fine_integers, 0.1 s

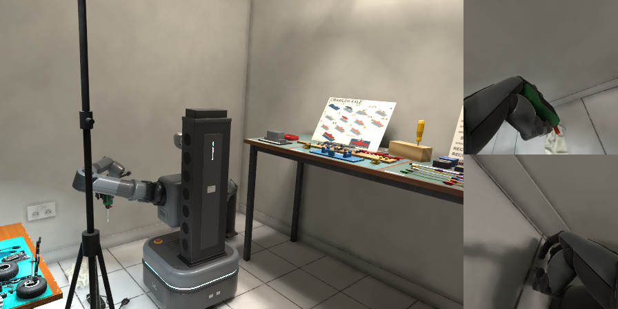R 586 -391 16, 7 -23 -97, 100 -1 8, 8, tips 17 29 108, 25 63 109, 6 44 75, -13 40 67. L 478 278 430, 0 1 -100, -94 -33 -1, 35, tips 18 -18 123, 26 -70 124, 6 -69 125, -16 -87 121. Base. Camera -1450 921 1135, 76 -62 -21, -62 -78 5
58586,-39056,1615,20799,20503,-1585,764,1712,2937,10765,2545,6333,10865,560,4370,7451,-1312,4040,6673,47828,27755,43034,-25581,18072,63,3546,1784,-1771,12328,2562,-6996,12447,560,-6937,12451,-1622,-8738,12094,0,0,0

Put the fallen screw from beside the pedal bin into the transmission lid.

58577,-39171,1731,20748,20538,-1579,752,1722,2987,10761,2536,6339,10861,560,4371,7461,-1306,4038,6730,47807,27753,43135,-25582,18074,59,2017,2204,-5508,11122,2375,-4627,11627,560,-5497,11917,-1622,-8714,12093,-1,0,1
